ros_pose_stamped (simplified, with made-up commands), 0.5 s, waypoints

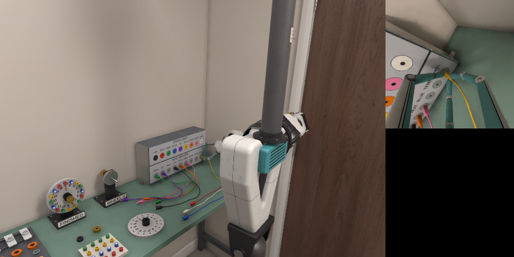R 628 -613 53, 75 -4 -66, -66 3 -75, 13, tips 0 -22 199, 8 3 199, -8 3 198. Base. Camera -272 614 716, 61 -74 -29, -77 -64 2
pose: {position: {x: 0.6281, y: -0.6131, z: 0.0530}, orientation: {x: -0.627, y: 0.661, z: -0.300, w: 0.282}}
gripper: {position: 0.0134}
thumb: {thumb_x: 0.0000, thumb_y: -0.0224, thumb_z: 0.1995}
index: {index_x: 0.0082, index_y: 0.0030, index_z: 0.1987}
middle: {middle_x: -0.0076, middle_y: 0.0031, middle_z: 0.1983}
base: {forward: 0.0000, left: 0.0000, turn_left: 0.000}

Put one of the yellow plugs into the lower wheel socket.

pose: {position: {x: 0.6241, y: -0.6116, z: 0.0535}, orientation: {x: -0.623, y: 0.658, z: -0.307, w: 0.289}}
gripper: {position: 0.0099}
thumb: {thumb_x: 0.0000, thumb_y: -0.0223, thumb_z: 0.1989}
index: {index_x: 0.0008, index_y: 0.0030, index_z: 0.1973}
middle: {middle_x: -0.0014, middle_y: 0.0030, middle_z: 0.1976}
base: {forward: 0.0004, left: -0.0001, turn_left: 0.000}
